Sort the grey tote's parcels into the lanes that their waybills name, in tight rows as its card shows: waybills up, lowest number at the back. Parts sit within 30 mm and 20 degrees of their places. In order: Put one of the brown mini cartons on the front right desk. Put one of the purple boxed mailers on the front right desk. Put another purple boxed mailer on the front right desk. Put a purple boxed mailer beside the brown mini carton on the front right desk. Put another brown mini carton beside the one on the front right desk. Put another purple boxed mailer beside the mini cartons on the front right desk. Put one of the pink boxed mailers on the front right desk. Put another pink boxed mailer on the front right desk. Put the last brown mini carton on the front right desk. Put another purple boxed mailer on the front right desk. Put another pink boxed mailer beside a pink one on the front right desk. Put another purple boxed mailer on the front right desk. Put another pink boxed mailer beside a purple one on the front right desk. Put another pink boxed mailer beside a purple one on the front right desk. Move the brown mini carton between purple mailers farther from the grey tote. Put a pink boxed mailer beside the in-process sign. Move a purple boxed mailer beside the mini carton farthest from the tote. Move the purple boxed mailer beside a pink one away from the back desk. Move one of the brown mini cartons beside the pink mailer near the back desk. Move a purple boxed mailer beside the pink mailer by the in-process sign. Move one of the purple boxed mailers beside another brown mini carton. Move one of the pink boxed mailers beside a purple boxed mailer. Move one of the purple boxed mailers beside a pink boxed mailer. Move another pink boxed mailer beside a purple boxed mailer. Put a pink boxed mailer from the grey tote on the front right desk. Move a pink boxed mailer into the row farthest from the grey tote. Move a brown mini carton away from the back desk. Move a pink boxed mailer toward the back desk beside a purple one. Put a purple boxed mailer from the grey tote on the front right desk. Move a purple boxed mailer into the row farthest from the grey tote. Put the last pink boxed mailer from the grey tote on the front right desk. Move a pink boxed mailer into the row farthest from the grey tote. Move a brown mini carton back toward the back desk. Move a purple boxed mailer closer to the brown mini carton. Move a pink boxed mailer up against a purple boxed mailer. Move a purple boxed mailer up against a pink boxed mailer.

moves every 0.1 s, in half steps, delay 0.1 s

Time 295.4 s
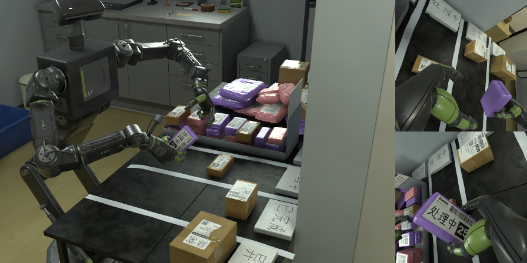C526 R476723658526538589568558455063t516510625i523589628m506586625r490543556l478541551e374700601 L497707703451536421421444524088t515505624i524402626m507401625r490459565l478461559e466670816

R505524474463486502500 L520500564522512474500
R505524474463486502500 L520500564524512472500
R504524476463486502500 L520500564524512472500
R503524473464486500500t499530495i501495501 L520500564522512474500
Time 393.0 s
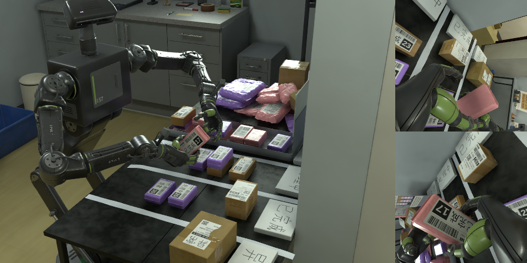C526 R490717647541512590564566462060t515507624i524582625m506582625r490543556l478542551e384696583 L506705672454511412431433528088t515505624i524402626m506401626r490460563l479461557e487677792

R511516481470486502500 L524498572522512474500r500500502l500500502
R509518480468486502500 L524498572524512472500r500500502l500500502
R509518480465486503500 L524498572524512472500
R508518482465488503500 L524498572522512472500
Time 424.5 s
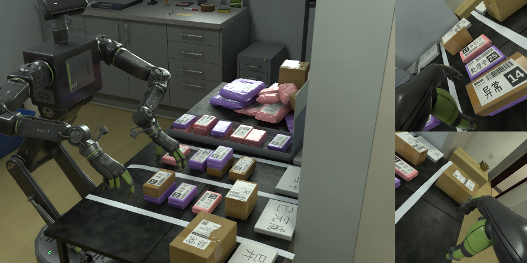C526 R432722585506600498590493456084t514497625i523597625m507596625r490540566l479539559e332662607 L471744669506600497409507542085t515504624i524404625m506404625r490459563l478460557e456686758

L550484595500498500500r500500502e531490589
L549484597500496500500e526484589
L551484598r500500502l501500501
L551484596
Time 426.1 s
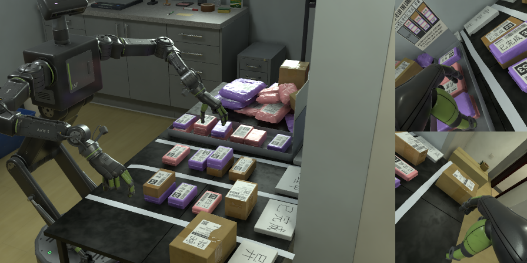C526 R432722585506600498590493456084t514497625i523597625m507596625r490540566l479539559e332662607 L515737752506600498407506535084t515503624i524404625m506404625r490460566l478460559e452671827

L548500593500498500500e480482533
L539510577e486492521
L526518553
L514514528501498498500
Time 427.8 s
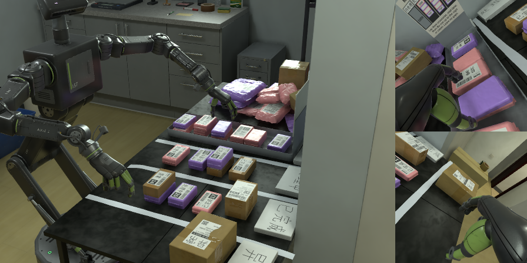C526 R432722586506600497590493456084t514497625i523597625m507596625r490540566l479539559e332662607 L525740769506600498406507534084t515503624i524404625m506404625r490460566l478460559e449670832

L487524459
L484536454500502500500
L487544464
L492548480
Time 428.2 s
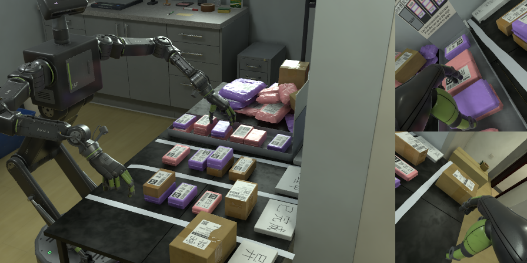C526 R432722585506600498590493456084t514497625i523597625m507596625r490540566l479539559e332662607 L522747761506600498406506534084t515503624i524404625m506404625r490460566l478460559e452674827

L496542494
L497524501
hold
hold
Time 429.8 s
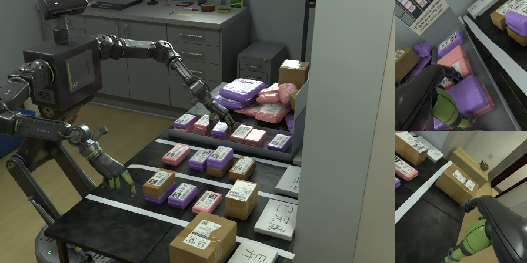C526 R432722585506600497590493456096t515491624i523603625m507603625r490540566l479539559e332662607 L522753760506600498406507534068t515494624i523412625m506412625r490460566l478460559e452677826

Lt500501500i500505500m500505500
Li500501500m500505500
Lt500492500i500503500m500503499
Lt501476498i500508500m500507499r500499498l501500498
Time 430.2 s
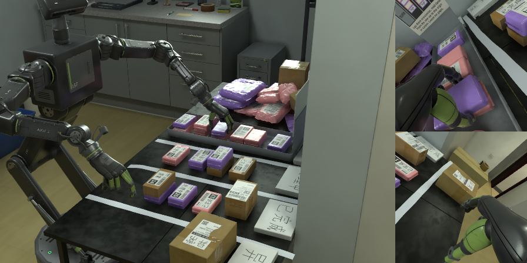C526 R432722585506600498590493456096t515491624i523603625m507603625r490540566l479539559e332662607 L522753760506600498406507534065t515495624i524414625m506415625r490460566l478460559e452677826

Lt502464495i499515499m500512498r500500497
Lt502465494i499517499m500515497l501500497
Lt503465493i499519498m499518496r500500497
Lr500500497l500500498
L500482500r500500497l500500498
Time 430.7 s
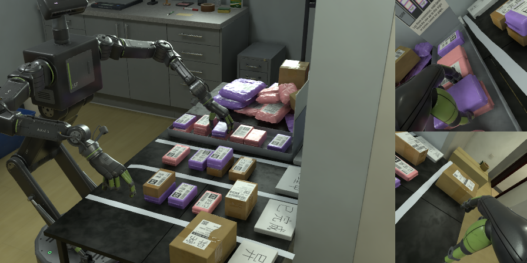C526 R432722585506600497590493456096t515491624i523603625m507603625r490540566l479539559e332662607 L522753760506600498406506534061t515491624i524415625m506415625r490460562l479460556e452677826

L500454500i498519498r500500497l500499498
R501496515504500499500 L495424496497500501500e499466515
R507490536513504498500 L487408489494498506500r500499497l500499498e499458516
R514486558523508500500 L476414473487494514500
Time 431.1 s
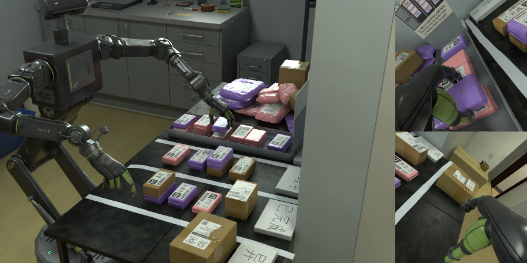C526 R432722588506600500590494456096t515491624i523603625m507603625r490540566l479539559e332662607 L521743759505600497406506534061t515491625i523414625m506415625r490460559l479459554e451671829

R519484574530510500500 L465438460480490523500
R522484582534512499500 L459456452476490526500r499499499l500499498
R521484586537512498500 L458464450476490526500
R519484585537512498500e522498499 L456464449476490528500
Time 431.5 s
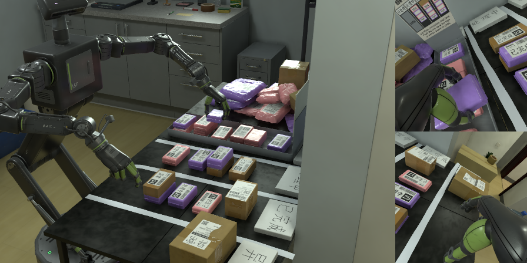C526 R437719604508597522585505448096t515491624i523603625m507603625r490540566l479539559e335662607 L513730750490598482404496528061t515491625i523414625m506415625r490459557l478459552e452668828

R518484582536512500500e522494499 L454466448474490527500t502465493r500499499
R517486580536510500500 L454468448474490527500
R516488575537510498500 L456472451476490526500
R515488573537512498500 L456472451476488526500
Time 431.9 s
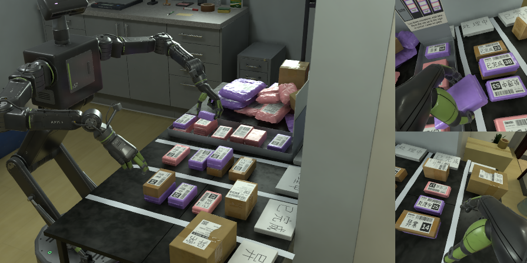C526 R442715625512586549580521444096t515491624i523603625m507603625r490540566l479539559e339662607 L502723736472587460405479522061t515491625i523415625m506415625r490458556l478458551e453668827

R514488570537512498500 L454472448476488528500e505500491
R511492567536512500500 L456474449474490527500e505500491
R509494565535512497500 L456474451474490525500
R508494562535512497500 L454478450476490528500
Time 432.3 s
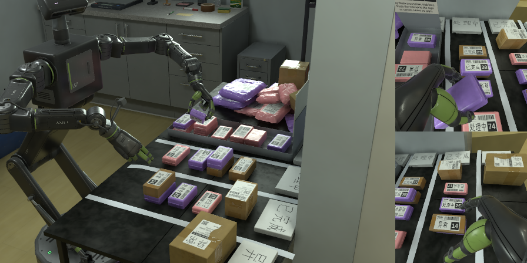C526 R445713640519570569575535444096t515491624i523603625m507603625r490540566l479539559e341664607 L492717724460571442409464519061t515491625i523415625m506415625r490458556l478458551e453669826

R507494560537512498500 L454478450476490528500
R504496556537512498500 L454480450474490525500
R503498554536512500500 L454482450474490525500
R502500549534512499500 L453480448474490527500
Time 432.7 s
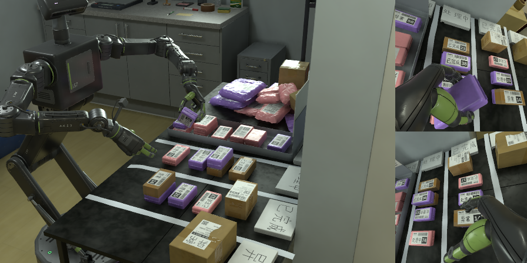C526 R447712653526549583570549448096t515491624i523603625m507603625r490540566l479539559e342667607 L482712713453550428416450520061t515490625i523415625m506415625r490458556l478458551e454672824

R501500547535512497500 L453482448476488528500
R500500544537512498500 L452484449476488526500e506514483
R498502544537512498500 L453486448474490525500e507516481
R496504543537512498500 L453486448474490525500
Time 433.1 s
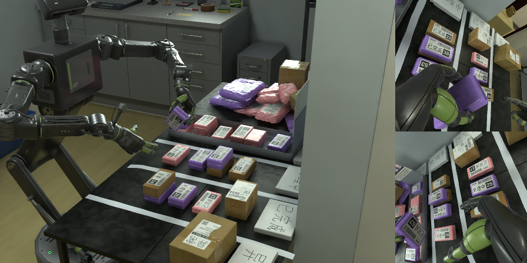C526 R447711662534529590567560456096t515491624i523603625m507603625r490540566l479539559e341671608 L474708702452530418424440523061t515490625i523415625m506415625r490458556l478458551e455676820

R496504543535510497500e501516503 L450488449476490526500
R497502539532510498500e505516504 L455486453477490524500
R497502533528510499500 L461490461480492521500
R496500524519506500500 L473492474487494514500
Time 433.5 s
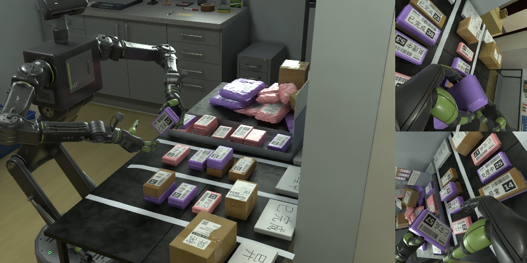C526 R447712672542503591564570468096t515491624i523603625m507603625r490540566l479539559e342675608 L463705690455504411435430530061t514490625i523415625m506415625r490458556l478458551e456682815

L487494489
R499498504
L499498502499500502500
hold
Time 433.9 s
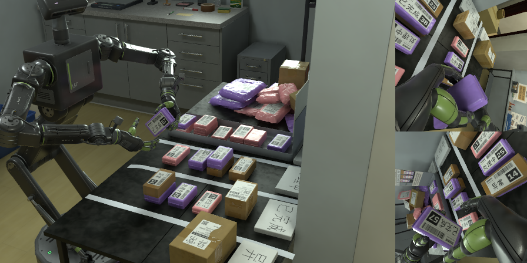C526 R447712673543500590564571470096t515491624i523603625m507603625r490540566l479539559e342676609 L462704688456500410437429531061t514490625i523415625m506415625r490458556l478458551e456684814

L497498501500500500500
hold
hold
R510502525499502502500t500505500i500493500m500494500
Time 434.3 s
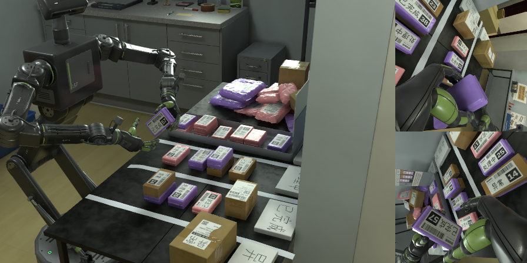C526 R447712673543500590564571470096t515491624i523603625m507603625r490540566l479539559e342676609 L462704688457500410437429531061t514490625i523415625m506415625r490458556l478458551e456684814

R522508548497502503500e550494502
R528506560497500503500i500494500m500494500e550530513
R528508560i500494500m500494500
R524504553499502502500i500493500m500494500
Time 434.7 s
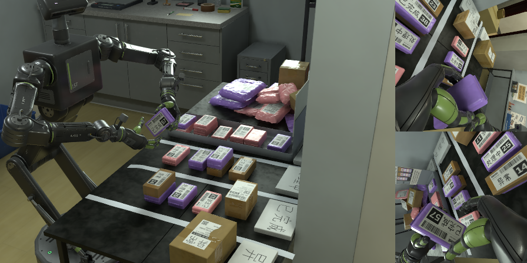C526 R452714683544502590562572468086t515495624i523595625m507597625r490540566l479539559e352680611 L462704688457500410437429531061t514490625i523415625m506415625r490458556l478458551e456684814

R519500543t500498499i500493500m500494500
R512498525t500494499i501494501m500494501
R503498510i501494501m500495501
Ri500494500m500495500
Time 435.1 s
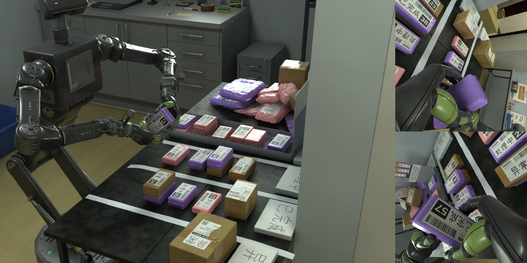C526 R456714690544503590561572467080t515493624i524587626m507589625r490540566l479539559e356686614 L462704688456500410437429531061t514490625i523415625m506415625r490458556l478458551e456684814

Rm500495500
Ri500501500m500495500
Rm500495500 L499498502
Ri500501500m500495500
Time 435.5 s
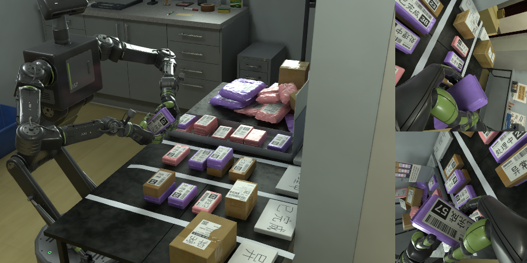C526 R456714690544503590561572467077t515492624i524584626m507583625r490540566l479539559e356686614 L462704688456500410437429531061t514490625i523415625m506415625r490458556l478458551e456684814

Rt500504501i500498500m500499500
Rt500514503i499493500m500494499r500501498l500500499
Rt500527503i499487499m499489497r500500497l500500497
Rt501534501i499484498m499484496r500500497l501500497
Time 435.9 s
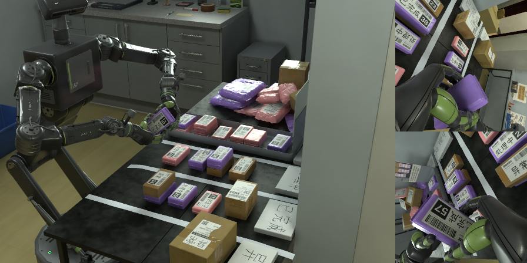C526 R456714690544503590561572467067t515500626i523582626m507581625r490540564l479539558e356686614 L462704688456500410437429531061t515491625i523415625m506415625r490458556l478458551e456684815

Ri499484498r500500497
Rt501527499i499482497m500482495r500500497l501501498 Lt502472495i499515499m500514498r500499500
Rt501525499r500500497l500500498 L499498504t500489500i500506500m500505500
Rr500500497l500500498 Lt500501500i500499500m500499500r500501500
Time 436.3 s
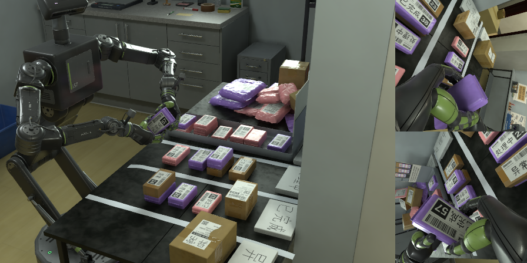C526 R456714690544503590561572467062t516504626i524581626m507581625r490540561l479540555e356686614 L462704688457500410437429531062t515491625i523414625m506414625r490457556l478458551e455684815

Rr500500497l500500498 L501498504t500503500i500497500m500497500r500501500
L501498504t500504500i500495500m500495500
Rt501526499m499483496r500501498l500501498 L506498519t500515499i500484500m500485500r500502502l500501501
R498496499 L514498534t500513499i500489500m500489500r500501506l501502505
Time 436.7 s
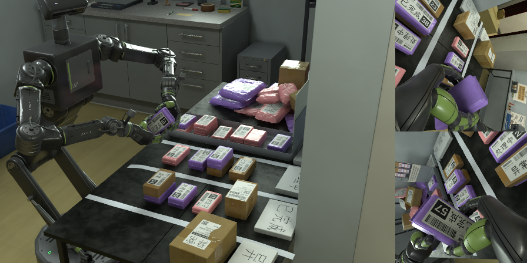C526 R456714690544503590561572467062t515503626i524580625m507580625r490540558l479540553e356686614 L463704689456500410437429531070t515495625i523410626m506410625r490458556l478458551e455683816

R493496491 L522498554t500508499i500495499m500494499r500500505l500502504
R486498478498500499500r499501499l500501499 L528498567501500498500t500501500r500500504
R480504478489496501500 L530498567508504490500t500498501m500501500r500500502l501502503
R475510485480492502500 L528498560517510481500r500500502
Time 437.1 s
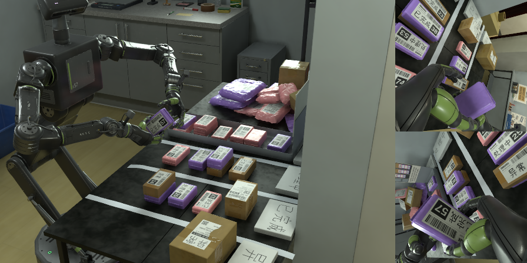C526 R453715686543506590561571466062t515503626i524580625m506580625r490541557l478541551e353683612 L469705703456503410435430529089t515506624i523402625m506402625r490460562l478461555e451678826

R473518486474488502500m500484496r500501499l500501499e495468490 L527500556522512474500r500500502
R471522486468486502500e495468490 L527500556522512472500r500500502l500500501
R469522485465486503500e494472492 L527500556524512472500r500500502l500499501
R467522486467486503500 L525500555524512474500r500500502
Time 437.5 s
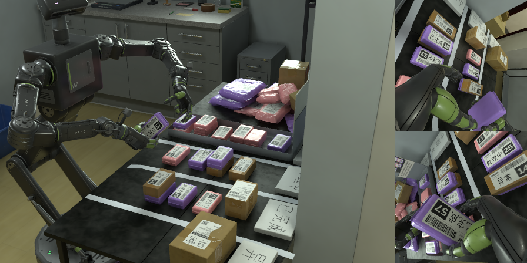C526 R448720684536524590564564458062t515503626i524580625m507580625r490542556l478542551e351677610 L474706714451524416426438525088t515504625i523402625m506402625r490460564l479462558e448673832

R469522487468486502500 L525500555522512474500l500499501
R469524487466484501500 L525500557522512474500l500500501
R469524487465484503500 L525500557522512472500l500500501
R469524487467486503500 L525500555524512472500
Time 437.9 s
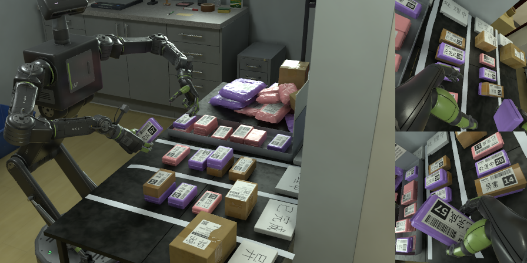C526 R441726680525546585568554450062t515503626i524580625m507580625r490542556l478542551e350674609 L480707727451547426417450523088t515504625i523402625m506402625r490460566l479461559e446669836

R468522489468486502500 L525502555524512474500
R467524486468486502500 L523502555522512474500
R469524487467486503500 L522506554522512474500
R468526489467486503500 L522506554522512474500
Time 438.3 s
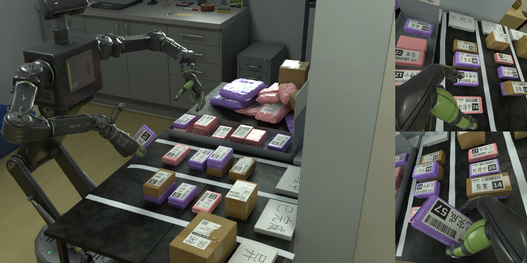C526 R433733676515569571573541445062t515503626i524580625m507580625r490542556l478542551e349673609 L487710741458570442409465524088t515504625i523402625m506402625r490460566l479461559e443667840

R467528491468486502500e506494500 L523508555524512474500
R468530489466486501500 L523510555524512472500e490486511
R468530489465486503500 L523512557522512472500
R468530489467486503500 L522512554522512474500
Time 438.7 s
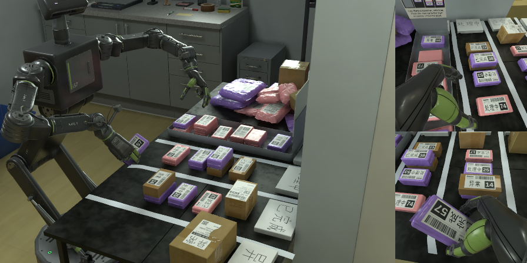C526 R426740673507585553579528445062t515503626i524580625m507580625r490542556l478542551e350672609 L493713754469586459406479528088t515504625i523402625m506402625r490460566l479461559e440664843

R466530488467486503500 L522514554524512474500
R468532489467486503500 L522514554524512472500
R467532491468486502500 L521514556522512472500
R468532489468486502500 L521514556522512474500
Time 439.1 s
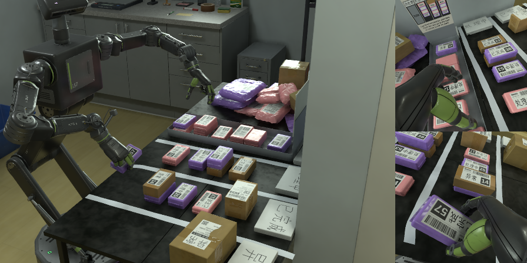C526 R419748670501595531584516448062t515503626i524580625m507580625r490542556l478542551e352675610 L499717766484596477406493534088t515504625i523402625m506402625r490460566l479461559e436663846

R466532488467486503500 L521514556524512474500
R468532489467486503500 L520514553522512474500
R471528492472488501500 L518512544519510477500
R475522492478490501500 L515510537517508482500
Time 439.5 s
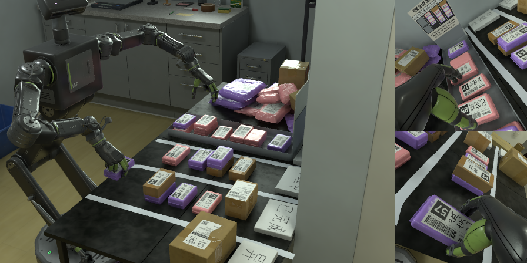C526 R413755667498600508589506454062t515503626i524580625m507580625r490542556l478542551e354679611 L504720778501600493409504542088t515504625i523402625m506402625r490460566l479461559e432662850

R485512495487494502500 L507504522510504489500
hold
hold
hold
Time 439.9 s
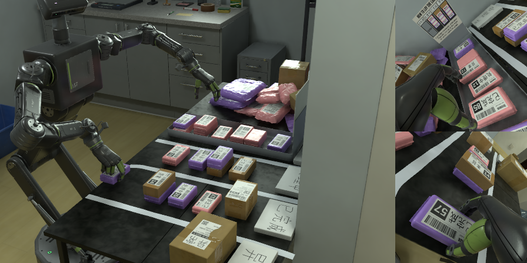C526 R411757666497600502590504457062t515503626i524580625m507580625r490542556l478542551e355681612 L505721781506600497410506543088t515504625i523402625m506402625r490460566l479461559e431662850

hold
hold
L496496499
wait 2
R499516497e508502503
R499534496500502500500 L496498499
R501536496
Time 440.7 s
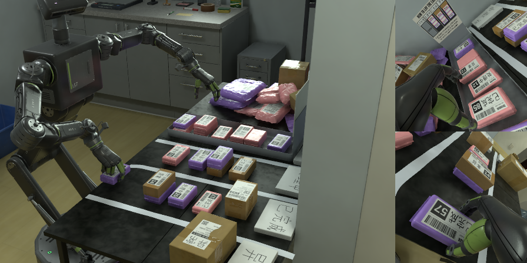C526 R411761665497600501590504456062t515503626i524580625m507580625r490542556l478542551e356682612 L505721781506600497410506543088t515504625i523402625m506402625r490460566l479461559e431662850

R501530498
R499518497
Rt502529500i498486498m499487497r500501500
hold
